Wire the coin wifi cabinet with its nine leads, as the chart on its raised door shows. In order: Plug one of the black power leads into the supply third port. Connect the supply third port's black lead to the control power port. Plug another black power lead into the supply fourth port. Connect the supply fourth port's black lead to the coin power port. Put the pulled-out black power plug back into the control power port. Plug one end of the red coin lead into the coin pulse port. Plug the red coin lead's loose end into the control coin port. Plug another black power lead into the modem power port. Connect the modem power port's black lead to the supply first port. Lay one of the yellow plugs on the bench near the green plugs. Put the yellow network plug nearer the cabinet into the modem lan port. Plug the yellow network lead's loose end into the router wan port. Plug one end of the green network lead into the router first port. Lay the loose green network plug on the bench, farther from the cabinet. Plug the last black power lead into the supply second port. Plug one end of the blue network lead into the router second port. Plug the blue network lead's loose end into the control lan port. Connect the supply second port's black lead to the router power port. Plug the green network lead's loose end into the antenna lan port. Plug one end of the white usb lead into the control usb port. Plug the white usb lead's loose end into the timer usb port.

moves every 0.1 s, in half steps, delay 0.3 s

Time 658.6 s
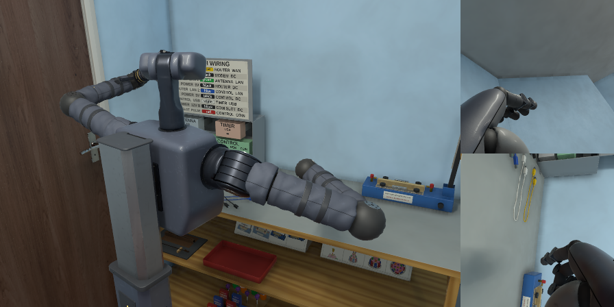C520 R580658568567571522469500595072t515488623i515605624m506544574r490540566l479539560e580624459 L436555632576517438483598506096t515512623i521394624m504394625r487393622l472396602e355582603

L526518488498526472500
L541508483505528476500
L559500477510528482500
L574492469517528493500
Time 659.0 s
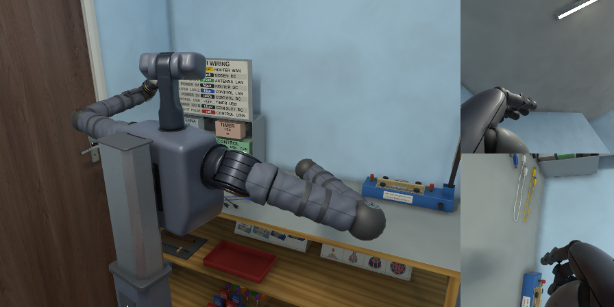C520 R580658568567571522469500595072t515488623i515605624m506544574r490540566l479539560e580624459 L438558630566498425506600503096t515512623i521394624m504394625r487393622l472396602e363607614

L581486462524526503500
L582482460527524508500
L582480460529520512500
L584478459529518515500
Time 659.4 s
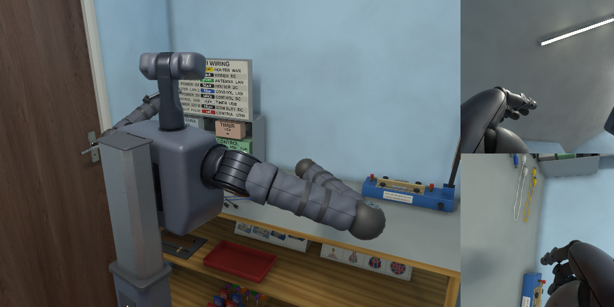C520 R580658568567571522469500595072t515488623i515605624m506544574r490540566l479539560e580624459 L452558623547503412517598513096t515512623i521394624m504394625r487393622l472396602e387621627

L582476457530514518500
L581476456531510519500
L576476455530508521500
L572478457530504521500
